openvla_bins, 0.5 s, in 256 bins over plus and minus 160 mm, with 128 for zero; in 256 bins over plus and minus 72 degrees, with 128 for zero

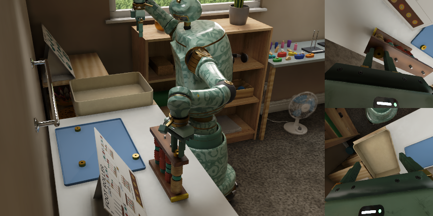R -122 -412 1876, -2 88 47, 16 47 -87, 110. L 56 156 1256, -1 88 47, -60 -38 70, 28. Base. Camera 933, 1 -88 -47

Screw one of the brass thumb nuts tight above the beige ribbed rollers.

128 128 128 128 128 128 255 128 128 128 128 156 143 0 128 128 128
